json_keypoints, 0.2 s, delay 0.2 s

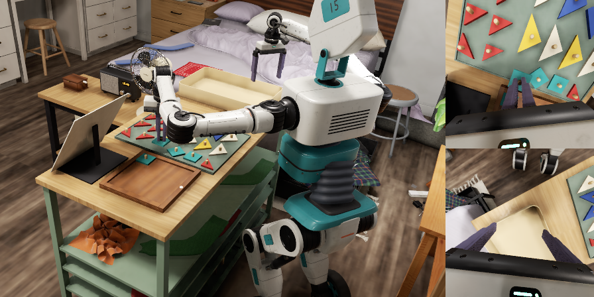R 544 -70 961, 0 0 -100, 0 100 0, 128. L 368 503 846, 0 1 -100, -42 -91 -1, 10. Base. Camera -965 1003 1687, 74 -43 -52, -46 -89 8
{"right": {"points": [544.4, -70.1, 1081.2, 544.3, -144.1, 961.1, 544.4, 3.9, 961.2]}, "left": {"points": [368.0, 502.4, 966.0, 362.1, 489.4, 845.9, 374.9, 516.8, 846.1]}, "base": [0.0, 0.0, 0.000]}

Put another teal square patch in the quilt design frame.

{"right": {"points": [544.0, -69.9, 1081.4, 544.0, -143.9, 961.4, 544.1, 4.1, 961.4]}, "left": {"points": [268.1, 544.4, 977.7, 263.8, 534.7, 857.7, 272.2, 553.2, 857.7]}, "base": [-0.2, 0.0, 0.000]}
